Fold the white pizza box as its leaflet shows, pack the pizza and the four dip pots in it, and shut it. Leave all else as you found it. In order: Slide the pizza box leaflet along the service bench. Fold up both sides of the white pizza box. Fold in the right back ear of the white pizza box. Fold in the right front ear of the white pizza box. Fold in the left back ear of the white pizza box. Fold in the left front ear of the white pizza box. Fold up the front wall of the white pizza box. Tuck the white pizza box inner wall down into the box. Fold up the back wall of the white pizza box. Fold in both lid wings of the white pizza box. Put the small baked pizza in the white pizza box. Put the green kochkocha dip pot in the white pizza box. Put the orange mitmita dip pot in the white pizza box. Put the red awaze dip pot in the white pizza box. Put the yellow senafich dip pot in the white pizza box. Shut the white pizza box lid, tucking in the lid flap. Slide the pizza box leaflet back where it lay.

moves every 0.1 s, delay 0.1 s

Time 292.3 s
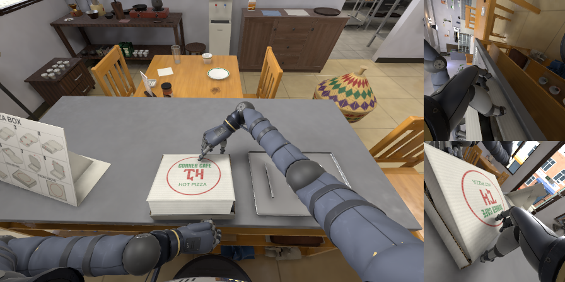C551 R499644347475596486417471452067t515488623i515596626m506544574r490540566l479539559e560598298 L495646278512582556402500520051t515499624i515408625m506457574r490460566l479461559e387606255

Ri502500500 L509489495487511499500
L507488498488511499500
L507488500489511498500
L507488500489510498500
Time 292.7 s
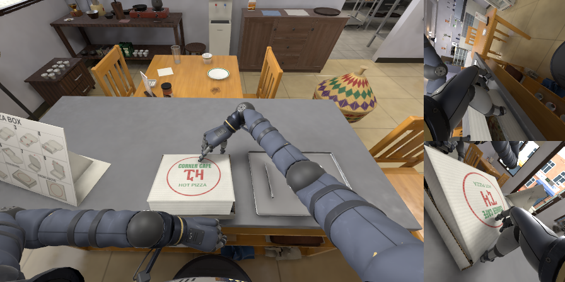C551 R499644346474595485418470451067t515488623i515596626m506544574r490540566l479539559e561599297 L499642276521590537407507536051t515499624i515408625m506457574r490460566l479461559e388601268

R500500499 L504492500492507499500
hold
hold
hold
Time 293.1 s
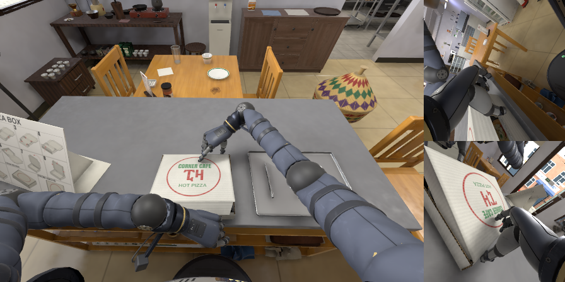C551 R499644346474596485418470451067t515488623i515596626m506544574r490540566l479539559e561599297 L501639275525593527410512543051t515499624i515408625m506457574r490460566l479461559e389595276

hold
L501500500
hold
hold
hold
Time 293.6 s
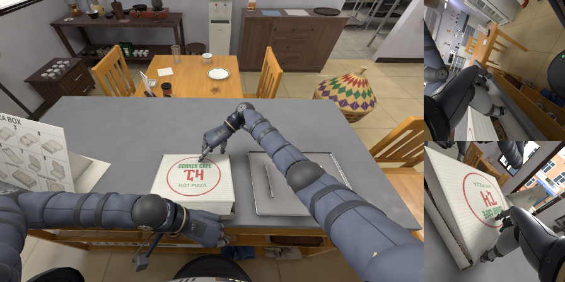C551 R499644346474596485418470451067t515488623i516596626m506544574r490540566l479539559e561599297 L501639275525593527410512543051t515499624i515408625m506457574r490460566l479461559e389596276

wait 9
Ri501498500
hold
hold
Ri501498501
Ri501497501
hold
hold
hold
hold
hold
hold
hold
Ri500497501
hold
hold
L500500505
Ri500498500 L500500512
Ri501499500 L500501515
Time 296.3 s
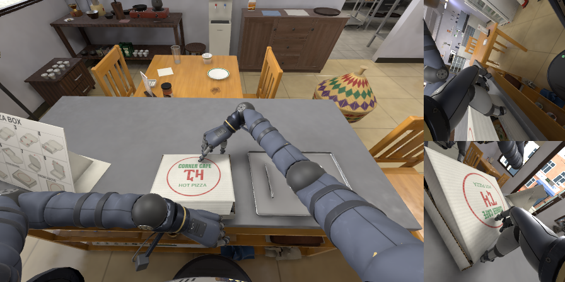C551 R499643346474595485418470451066t515488623i515595626m506544574r490540566l479539559e561599298 L501639276525593527410512543051t515499624i515408625m506457574r490460566l479461559e389595277

Ri501500500 L500502515
R500501500500500499500 L500502514
L500502514
R499502498501500498500 L499502514500500499500
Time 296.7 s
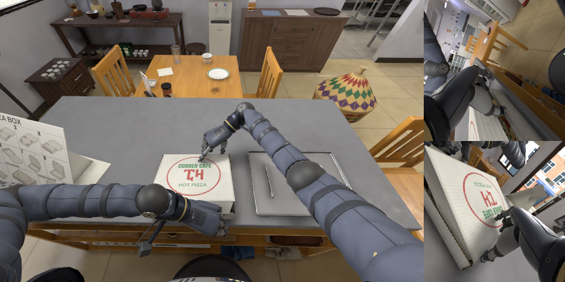C551 R499643346475596485418470451067t515488623i515596626m506544574r490540566l479539559e560598298 L501640282525593527410512543051t517498624i515408625m506457574r490460566l479461559e389593279

R498504497502500496500i501500500 L499502513499500499500t497501500
R497507497504500493500 L500501509496500500500e501492509
R496509497505499491500 L500499506493500500500t495502500
R495512497505499490500 L499498505488501500500t495502500
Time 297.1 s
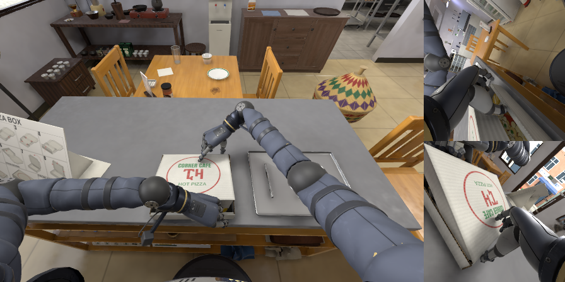C551 R499643346478597488417475451067t515488623i515597626m506544574r490540566l479539559e561599298 L501641287525594524410514542050t518498625i515408625m506457574r490460566l479461559e389590282

R495511498504500491500 L499497504485501500500t494502499
L499498503490500500500t494503499
R497513498502500495500 L499498503496500500500t493503499
Ri502498501
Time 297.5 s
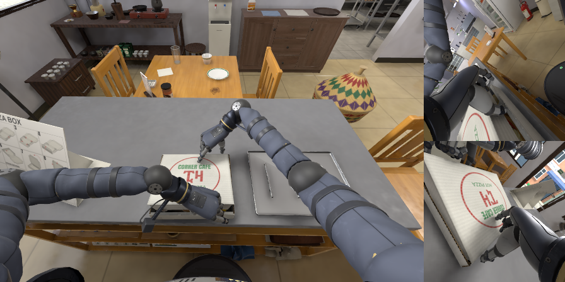C550 R499643346485599492415483450068t515488623i515598626m506544574r490540566l479539559e561599298 L501640287525596508410521539051t518498625i515408625m506457574r490460566l479461559e390588285

Ri502497501 Lt493502499
Lt492502499
hold
Lt491502499
hold
Lt491502499
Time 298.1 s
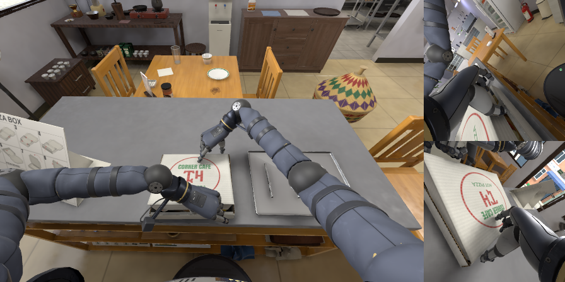C550 R499643346485599492415483450067t515488623i515597626m506544574r490540566l479539559e561599298 L501640287526596507410521538051t517498624i515408625m506457574r490460566l479461559e390588285

Lt491502499
Lt491502499
Lt491502499
L499498504497501500500t491502499
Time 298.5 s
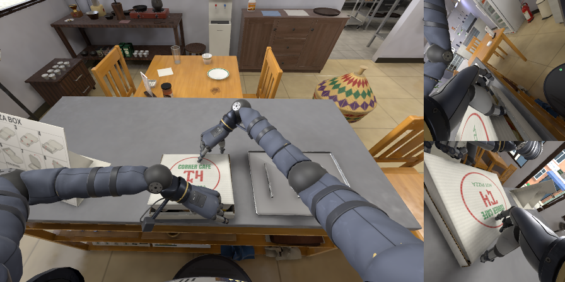C550 R499643346485599492415483450067t515488623i515597626m506544574r490540566l479539559e561599298 L501640287526596507410521538052t516499624i515408625m506457574r490460566l479461559e390588285

L499497506493501500500t491502499
R497513498 L499497507491501500500
L499498507491501500500
L499498507494501500500
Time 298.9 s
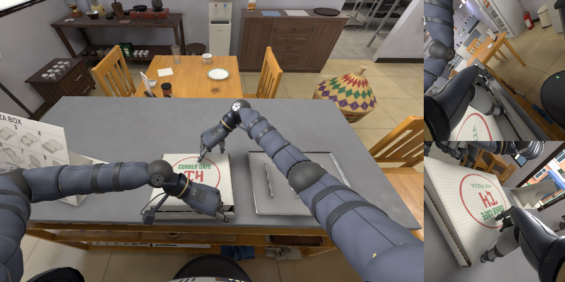C550 R499643347485599493415484450067t514487622i515596626m506544574r490540566l479539559e561599298 L501639288526596496410526535051t515498625i515408625m506457574r490460566l479461559e391587286

Rt502501501 Lt491503498
Lt490503498
R498511497i503500500 Lt490504498
Ri504500500 Lt489505498
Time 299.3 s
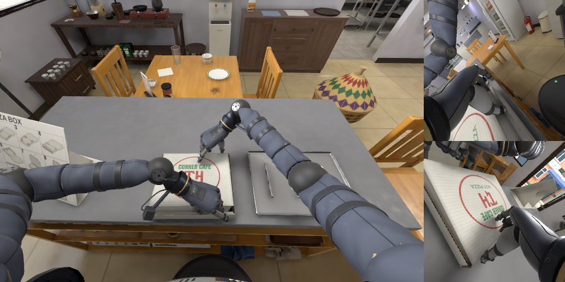C550 R499643347486599493415484450067t514487623i514595626m506544574r490540566l479539559e561599298 L501639288526596492410527534049t516496625i515408625m506457574r490460566l479461559e391588286

Rt503502500i504501500
Rt503502501 Lt489506498
Ri504500501
Rt503502501
Ri505499501 Lt488506497
Rt504503501 Lt488507497
hold
Ri505500501
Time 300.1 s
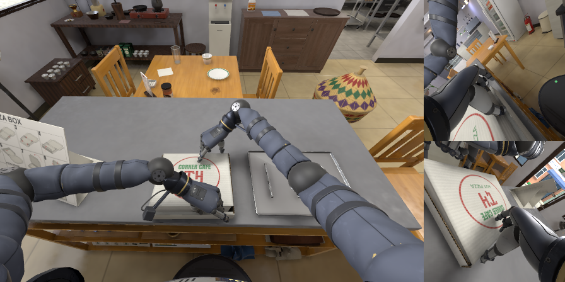C550 R498643347486599493415484450067t514487623i515596626m506544574r490540566l479539559e561599298 L501639287526596492410528534049t516497624i515408625m506457574r490460566l479461559e391588286

L498500504503501500500
Ri505500500 L498500501506501501500t488508497
Rt504503501i505501500 L498500498508502501500t488508497
Rt504504501i505501500 L499500497508502500500t490506498
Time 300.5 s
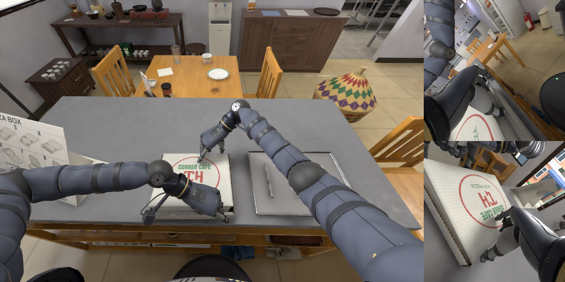C551 R498643346486599493415485450067t515488623i516597626m506544574r490540566l479539559e561599298 L501639287526597497410525535052t513499624i515408625m506457574r490460566l479461559e391587286

L499501496509501500500t491504498
L499501495511501500500t492501498
Rt503503500 L500501494512501500500t494500498
Ri502500500 L500501493513501501500t496499499
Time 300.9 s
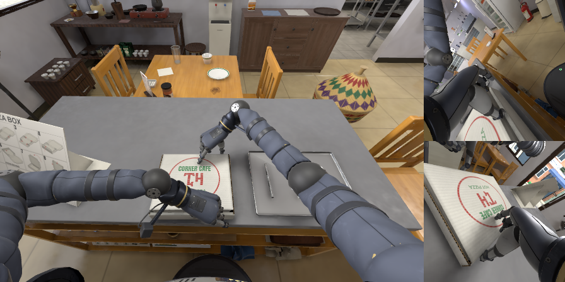C551 R499644346487599493415485450066t516489623i518598626m506544574r490540566l479539559e561599297 L501640284526596510410520539053t510501622i515408625m506457574r490460566l479461559e390588284

Rt501502500i501500500 L499500494509501501500t498499500
Rt501502501i501499500 L500500497504500500500t503499501
Rt500499500 Lt507499502
Rt499500500i500499500 Lt507499502
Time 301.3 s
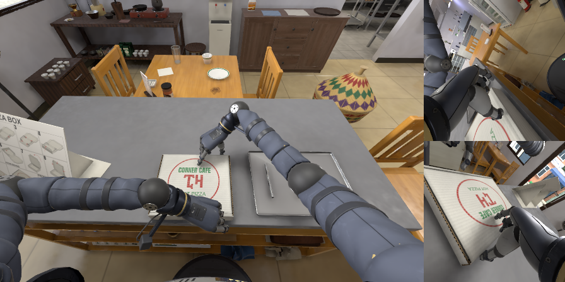C551 R499645345488599493415486449065t517491623i518599626m506544574r490540566l479539559e562600297 L501640283525594521410515541052t509499623i515408625m506457574r490460566l479461559e389590282

Rt499501500i499498501
Rt499500500
Rt499498500i499497501
Rt499497500i498497500
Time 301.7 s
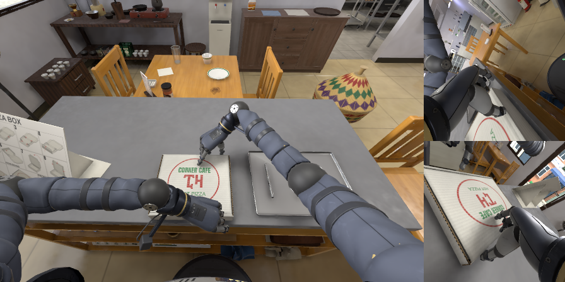C551 R499645345488599493415486449065t516491623i517599626m506544574r490540566l479539559e561600297 L501640283525594521410515541052t515499624i515408625m506457574r490460566l479461559e389590282

Ri498498500
L499501501
Ri499499500
hold
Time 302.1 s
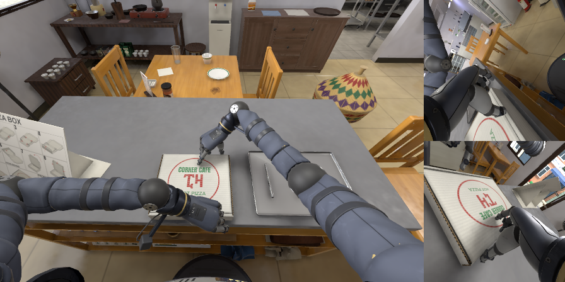C551 R499645345488599493415486449068t515488623i516598626m506544574r490540566l479539559e561600297 L501640283525594521410515541051t515499624i515408625m506457574r490460566l479461559e389590282

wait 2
Ri499498500
hold
Ri499497501
hold
Ri500496501 L499499501
L497493503502500500500
L495487508503500500500
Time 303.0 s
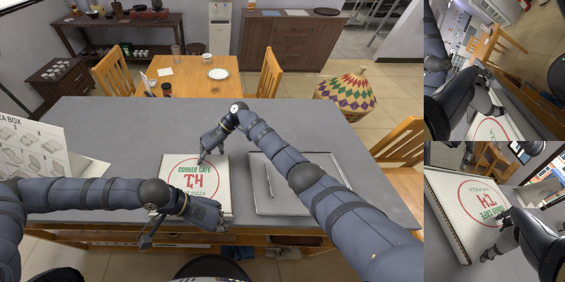C551 R499645345488599493415486449068t515488623i515598626m506544574r490540566l479539559e561600297 L501640283525594521410515541051t515499624i515408625m506457574r490460566l479461559e389590282

L494489515502500500500
L494496520
L496504516
L498509507e500497502
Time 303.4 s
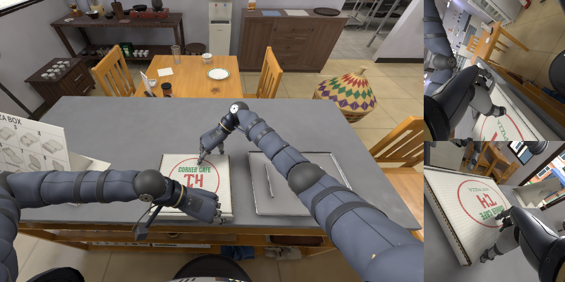C551 R499645345488599493415486449068t515488623i515598626m506544574r490540566l479539559e562600297 L498636289525594524410514542051t515499624i515408625m506457574r490460566l479461559e387585283

L498510502
Ri500496501 L498510502
L498511503
L498510503
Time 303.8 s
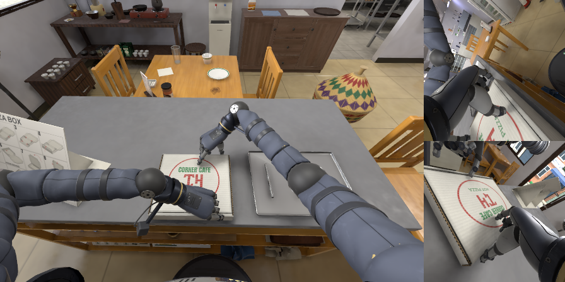C551 R499645345488599493415486449068t515488623i515598626m506544574r490540566l479539559e561600297 L497640291525594524410514542051t515499624i515408625m506457574r490460566l479461559e387585283

Ri500496501 L499506502
hold
L500501500
hold
hold
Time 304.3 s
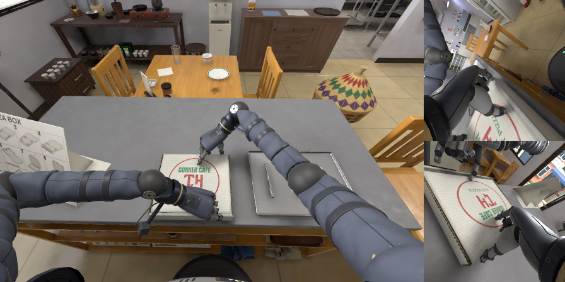C551 R499645345488599493415486449068t515488623i515597626m506544574r490540566l479539559e562600297 L497643292525594524410514542051t515499624i515408625m506457574r490460566l479461559e387586283

R500492504i500497500 L500489500t501498500i500503498
R500482507 L500478500500499500500t501493495i500511486
R502478506500503499500i500504499 L499480504500494500500t501488486i501513482
R507479500500506499500i500510498 L498487507500488500500t501488483i501510485
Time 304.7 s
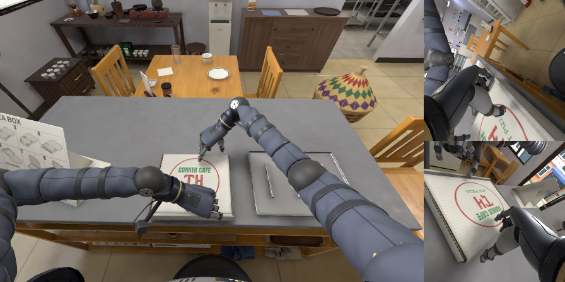C551 R499640347489599493414487450066t515488623i515594626m506544574r490540566l479539559e561598298 L497637292525594524409514540041t516493622i515417618m506457574r490460566l479461559e387584282

R514482493500510499500i500510498 L498492508500484499500t500491487i501509494
R520485487500515498500i500507498 L498495509500482500500t501489494i501510499
R523486485500518498500 L497497510500481500500t501490498i501505500
R522487484500518498500 L497497510500481500500t501496499i501505500
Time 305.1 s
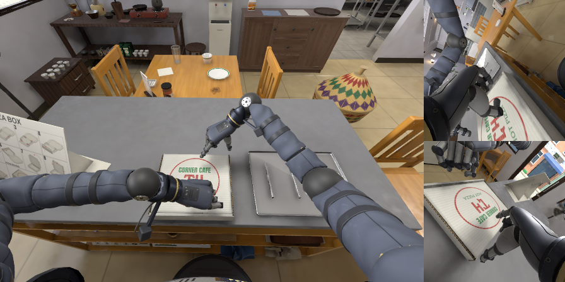C551 R506633343491599496406490467071t515488623i515605624m506544574r490540566l479539559e571601294 L496633296518594529402514517021t516479607i517430608m506457574r490460566l479461559e385586279

R521487484499517498500 L497496510500481500500i500502500
R521487485499517498500 L497496511500480500500t500501500
R522487485500517498500 L497496511500480500500t500498500
R522487485500517498500 L497497510500481500500t499500500i500502500
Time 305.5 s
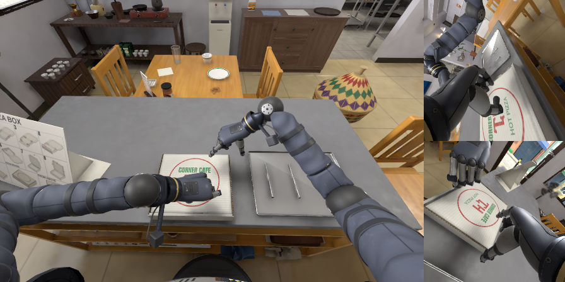C551 R515627337493600498401493493071t515488623i515606623m506544574r490540566l479539559e585606285 L494632301509594533402514487017t517477606i517432608m506457574r490460566l479461559e386593274

R522487485499518498500 L498497510501481500500t500496499i501506498m500500498r500500498l500499499
R522487485499518498500 L496495511500481500500t500499500i500501500m499500500r500499500l500499500
R522487484500517498500 L487487514496482500500t501498500i500498500m500500501r500500501l500500501
R521487485500517498500 L478478517492484501500r500500501
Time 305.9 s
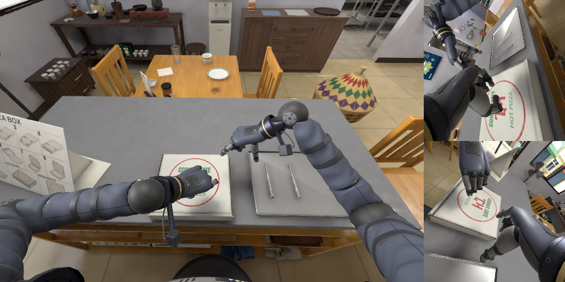C551 R525621330495600499402496520071t515488623i515606623m506544574r490540566l479539559e597607276 L491630306500594533410514459013t517474606i518435607m506457573r490460565l478460559e390600272

R521487485499517498500 L474474519489485501500
R521487485499517498500 L473474519488485501500
R521487485500517498500 L472473519489485501500
R520487486500516498500 L472473519489485501500
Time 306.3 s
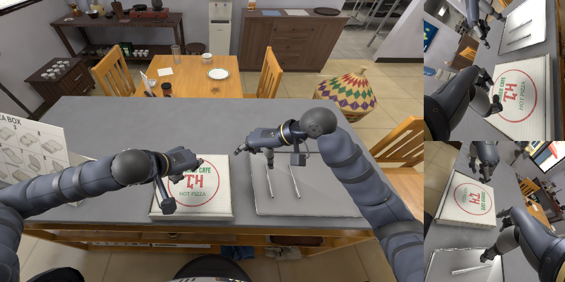C551 R535615323498600500411498546071t515488623i515606623m506544574r490540566l479539559e606606267 L479618314493598516422505437014t518474606i517432607m506457575r490460566l478461560e387593276

R512492491499510498500 L472473520489484501500
R504498497 L472473520489484501500e494477509
L472474520488485501500
R500501501500500500500 L470475520489485501500
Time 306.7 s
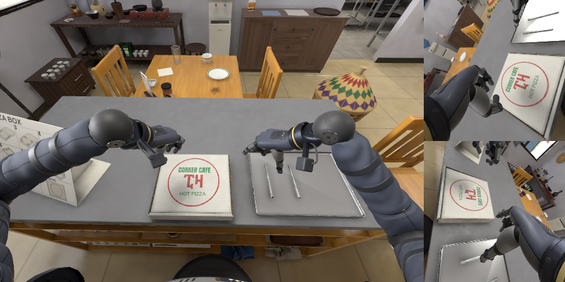C551 R539612320500600500417500556071t515488623i515606623m506544574r490540566l479539559e611605263 L467607322490600497440492421014t518474606i517432607m506457575r490460566l478461560e384583280

R500500500 L464479517491488501500
L458484515493491501500
L451488513494493502500
L447491512496494502500
